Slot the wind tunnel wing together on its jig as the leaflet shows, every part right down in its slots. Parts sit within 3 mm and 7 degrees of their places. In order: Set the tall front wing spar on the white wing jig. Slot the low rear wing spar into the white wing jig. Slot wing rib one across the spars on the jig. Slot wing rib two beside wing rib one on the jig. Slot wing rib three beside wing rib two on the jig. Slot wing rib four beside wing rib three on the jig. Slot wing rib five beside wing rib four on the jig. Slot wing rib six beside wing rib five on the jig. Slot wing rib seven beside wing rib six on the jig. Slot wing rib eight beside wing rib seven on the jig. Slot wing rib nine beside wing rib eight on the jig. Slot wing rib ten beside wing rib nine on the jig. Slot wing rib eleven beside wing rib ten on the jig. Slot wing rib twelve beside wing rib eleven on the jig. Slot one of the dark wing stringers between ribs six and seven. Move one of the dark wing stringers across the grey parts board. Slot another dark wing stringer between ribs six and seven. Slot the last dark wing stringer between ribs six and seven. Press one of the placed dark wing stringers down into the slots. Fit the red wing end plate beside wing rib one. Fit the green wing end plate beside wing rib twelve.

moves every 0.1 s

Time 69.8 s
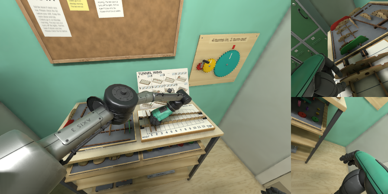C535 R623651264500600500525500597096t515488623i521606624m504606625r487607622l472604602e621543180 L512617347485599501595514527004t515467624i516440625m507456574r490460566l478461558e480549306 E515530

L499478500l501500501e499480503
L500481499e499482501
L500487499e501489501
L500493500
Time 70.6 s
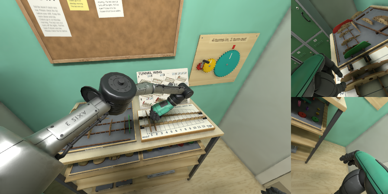C535 R623650264500600500525500597096t515488623i521606624m504606625r487607622l472604602e621543180 L512609347485599501595514527004t515467624i516440625m507456574r490460566l479461559e480541307 E515530

B506488499
B513476498
L504501501500500501500 B518469498
B516471499
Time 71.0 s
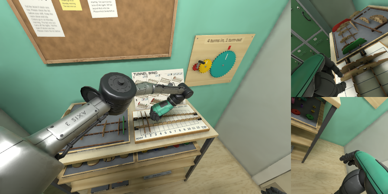C535 R623650264500600500525500597096t515488623i521606624m504606625r487607622l472604602e619543179 L512609347485599501595514527004t515467624i516440625m507456574r490460566l479461559e478541306 E515530

B509483499
hold
hold
hold
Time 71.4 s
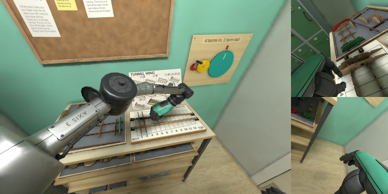C535 R624650264500600500525500597096t515488623i521606624m504606625r487607622l472604602e623543180 L512609348485599501595514527004t515467624i516440625m507456574r490460566l479461559e482541307 E515530

hold
hold
hold
hold
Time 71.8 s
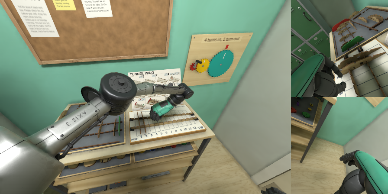C535 R623651264499600500525500597096t515488623i521606624m504606625r487607622l472604602e620543179 L512609347484599501595515527004t515467624i516440625m507456574r490460566l479461559e479541306 E515530

hold
hold
hold
L490500502500504500500
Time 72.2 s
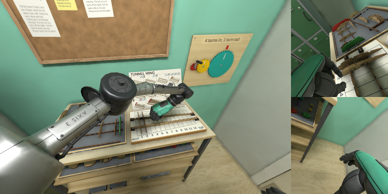C535 R623650264500600500525500597096t515488623i521606624m504606625r487607622l472604602e621543180 L512609347485599501595515527004t515467624i516440625m507456574r490460566l479461559e480541307 E515530

L476500503500509500500
L461499505499514500500
L452499506499517500500
L447499507499518500500
